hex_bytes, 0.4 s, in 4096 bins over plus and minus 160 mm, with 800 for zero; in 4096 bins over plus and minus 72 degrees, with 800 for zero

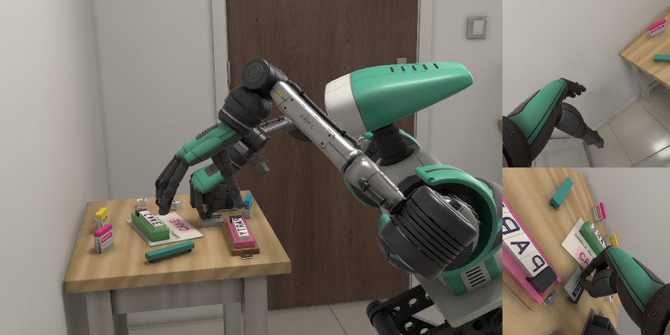R -123 472 1460, -15 94 32, -91 0 -42, 0, tips 15 40 123, 18 51 125, 6 44 68, -10 41 60, -21 40 54. L -87 301 988, 0 100 -1, 100 0 4, 96, tips 15 12 123, 21 -106 124, 4 -106 125, -13 -107 122, -28 -104 102. Camera 501, -1 24 97, 100 3 0

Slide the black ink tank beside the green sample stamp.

7CE7F779480882680DFED8007EE8018008008008008008008008008008008008007FF800800800800800000800800800800800800800800800800800800800800800
